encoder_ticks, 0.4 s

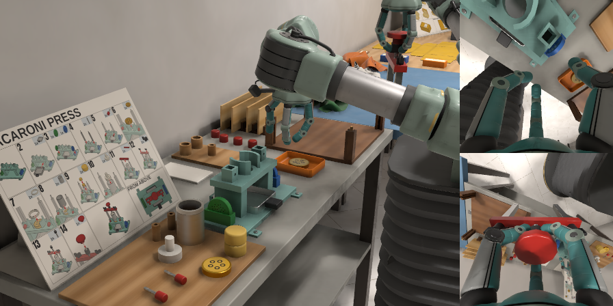R joints 133 62 -81 123 -107 152 114, 275 -297 337, 0 0 -100, 24 97 0, 20, tips 0 -19 146, 16 8 145, -16 8 145. L joints 106 8 -94 92 135 -103 -91, 470 -45 157, 5 -2 -100, 89 -45 5, 48, tips 0 65 147, 13 -8 147, -13 -8 146. Torso joints 276. Base. Camera 102 1189 620, 36 -86 -37, -92 -39 0
3561,2748,1131,3450,828,3780,3349,20,0,-19,146,16,8,145,-16,8,145,3254,2137,975,3096,3588,872,1012,48,0,65,147,13,-8,147,-13,-8,146,276,0,0,2048

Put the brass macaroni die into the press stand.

3566,2747,1128,3446,827,3785,3344,34,1,19,119,-23,-19,103,20,-17,110,3265,2302,960,3217,3600,863,1029,48,0,65,147,13,-8,147,-13,-8,146,276,0,0,2048
